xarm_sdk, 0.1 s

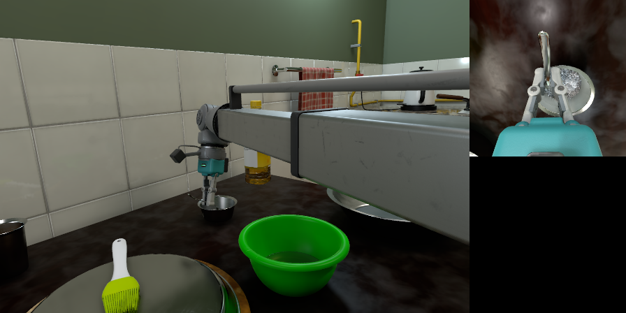R 458 -868 821, 12 26 -96, 66 -74 -12, 5. Camera 393 -199 1076, 0 -98 -22, -100 2 -5
arm.set_servo_cartesian([458.2, -867.7, 821.1, -173.0, -15.4, 39.8])
arm.set_gripper_position(61)

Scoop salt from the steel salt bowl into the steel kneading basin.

arm.set_servo_cartesian([449.8, -864.6, 820.8, -173.0, -15.4, 52.3])
arm.set_gripper_position(1)
